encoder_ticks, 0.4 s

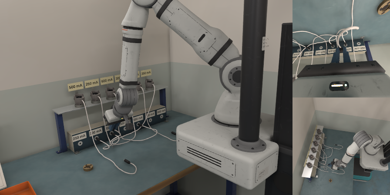R joints -38 41 129 50 -34 -11, 515 229 129, 66 -4 -75, 6 100 0, 10. Torso joints 590. Camera -422 754 545, 77 -59 -26, -62 -78 -6
1620,2518,3519,2615,1656,1923,10,590

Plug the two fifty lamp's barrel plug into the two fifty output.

1592,2612,3355,2697,1691,1822,0,590
